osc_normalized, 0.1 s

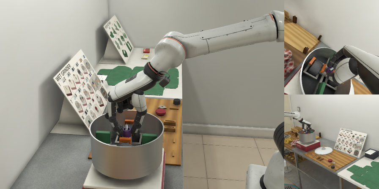R 578 136 1013, -1 0 -100, 98 18 -1, 18, tips 21 45 177, 34 85 179, 9 83 177, -14 61 80, -31 60 73. Base. Camera 264 991 1541, 27 -87 -41, -95 -30 1

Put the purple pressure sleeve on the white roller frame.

[0.000, 0.000, 0.000, 0.000, 0.000, 0.000, 0.71, 0.000, 0.000, 0.000, 0.000, 0.011, 0.001, 0.001, 0.010, 0.000, 0.000, 0.000, 0.000, 0.000, 0.000, 0.000, 0.000, 0.000, 0.000]
